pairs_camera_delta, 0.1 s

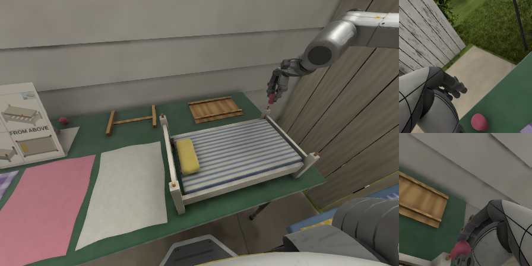R 300 -151 573, 0 69 72, -3 -72 69, 20, tips 15 31 134, 25 67 136, 7 68 135, -11 61 132. L -942 303 306, 0 69 72, 99 -7 7, 104, tips 8 16 130, 25 -109 136, 6 -109 135, -11 -110 131. Base. Head -12 46. Camera 508, 0 -69 -72

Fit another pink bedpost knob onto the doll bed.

R: position x=+0 y=+3 z=+4 grip=-15 thumb thumb_x=+1 thumb_y=+28 thumb_z=-10 index index_x=-3 index_y=-18 index_z=-7 middle middle_x=+0 middle_y=-11 middle_z=-4 ring ring_x=+0 ring_y=+0 ring_z=+0 | L: position x=-2 y=+5 z=+6 rotation rx=+0.1 ry=-0.1 rz=+0.0 grip=-12 thumb thumb_x=+1 thumb_y=-10 thumb_z=+3 index index_x=+0 index_y=+9 index_z=+0 middle middle_x=+0 middle_y=+10 middle_z=+0 ring ring_x=+0 ring_y=+10 ring_z=+0 | base forward=+0 left=+0 turn_left=+0.0 | head pan=+0.1 tilt=+0.0
